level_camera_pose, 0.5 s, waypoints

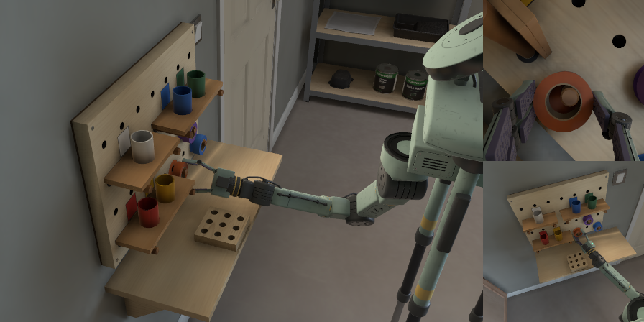R -156 972 1227, -97 -24 7, 22 -70 67, 64. Base. Camera 1100, 1 60 80, 100 -2 0
R461743557403476507522430567064 B500500500

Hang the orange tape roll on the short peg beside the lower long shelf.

R461743557403476507522430567079
